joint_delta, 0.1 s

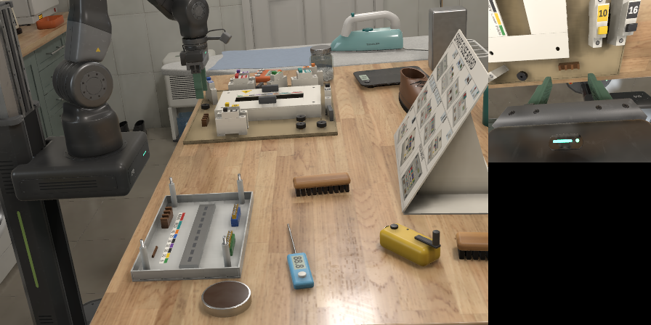R joints -45 20 116 0 44 45, 328 180 967, 0 0 -100, 1 -100 0, 66. Torso joints 481. Base. Camera 652 -1546 1460, -12 92 -38, 99 9 -10

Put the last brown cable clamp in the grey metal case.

R500521508500472501500 B500500500
